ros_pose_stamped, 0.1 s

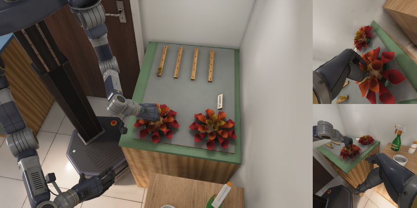R 501 -124 174, -55 42 -72, 52 85 10, 96, tips 15 -12 123, 21 106 124, 4 106 125, -13 107 122, -28 104 102. L 432 224 100, -12 31 -94, -73 -67 -13, 6, tips 15 -32 124, 15 -61 125, 6 -45 63, -11 -42 56, -22 -42 51. Base. Camera 899 -103 1066, -45 34 -83, 65 76 -5
right_pose: {position: {x: 0.5006, y: -0.1238, z: 0.1739}, orientation: {x: -0.234, y: -0.897, z: -0.145, w: 0.347}}
right_gripper: {position: 0.0960}
right_thumb: {thumb_x: 0.0149, thumb_y: -0.0120, thumb_z: 0.1231}
right_index: {index_x: 0.0211, index_y: 0.1056, index_z: 0.1242}
right_middle: {middle_x: 0.0040, middle_y: 0.1063, middle_z: 0.1253}
right_ring: {ring_x: -0.0125, ring_y: 0.1067, ring_z: 0.1216}
right_little: {little_x: -0.0281, little_y: 0.1043, little_z: 0.1022}
left_pose: {position: {x: 0.4324, y: 0.2240, z: 0.1001}, orientation: {x: -0.906, y: 0.388, z: 0.119, w: 0.122}}
left_gripper: {position: 0.0060}
left_thumb: {thumb_x: 0.0149, thumb_y: -0.0320, thumb_z: 0.1240}
left_index: {index_x: 0.0154, index_y: -0.0612, index_z: 0.1255}
left_middle: {middle_x: 0.0064, middle_y: -0.0447, middle_z: 0.0631}
left_ring: {ring_x: -0.0105, ring_y: -0.0425, ring_z: 0.0561}
left_little: {little_x: -0.0220, little_y: -0.0416, little_z: 0.0513}
base: {forward: 0.0000, left: 0.0000, turn_left: 0.000}

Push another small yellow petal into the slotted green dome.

right_pose: {position: {x: 0.5007, y: -0.1238, z: 0.1738}, orientation: {x: -0.234, y: -0.897, z: -0.145, w: 0.347}}
left_pose: {position: {x: 0.4324, y: 0.2240, z: 0.0999}, orientation: {x: -0.906, y: 0.389, z: 0.119, w: 0.122}}
left_gripper: {position: 0.0096}
left_thumb: {thumb_x: 0.0149, thumb_y: -0.0290, thumb_z: 0.1240}
left_index: {index_x: 0.0154, index_y: -0.0642, index_z: 0.1255}
left_middle: {middle_x: 0.0064, middle_y: -0.0448, middle_z: 0.0631}
left_ring: {ring_x: -0.0107, ring_y: -0.0428, ring_z: 0.0558}
left_little: {little_x: -0.0215, little_y: -0.0416, little_z: 0.0513}
